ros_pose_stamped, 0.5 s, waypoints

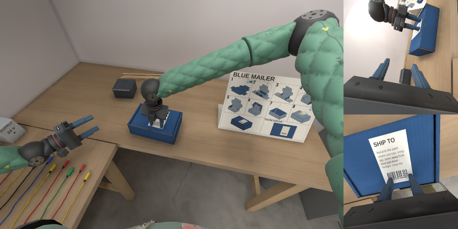R 576 94 90, 0 0 -100, -25 -97 0, 41. L 516 353 158, 71 -70 -4, -5 1 -100, 59. Base. Head 2 48. Camera 139 9 655, 66 2 -75, 3 -100 0
right_pose: {position: {x: 0.5756, y: 0.0943, z: 0.0904}, orientation: {x: 0.992, y: -0.128, z: 0.003, w: 0.002}}
right_gripper: {position: 0.0408}
left_pose: {position: {x: 0.5163, y: 0.3530, z: 0.1581}, orientation: {x: -0.287, y: 0.663, z: -0.642, w: 0.257}}
left_gripper: {position: 0.0586}
base: {forward: 0.0000, left: 0.0000, turn_left: 0.000}
head: {pan: 0.034, tilt: 0.837}

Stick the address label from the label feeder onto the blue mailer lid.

right_pose: {position: {x: 0.5776, y: 0.0853, z: 0.1436}, orientation: {x: 0.992, y: -0.128, z: 0.002, w: 0.002}}
right_gripper: {position: 0.0489}
left_pose: {position: {x: 0.5172, y: 0.3528, z: 0.1576}, orientation: {x: -0.287, y: 0.663, z: -0.642, w: 0.257}}
head: {pan: 0.036, tilt: 0.836}
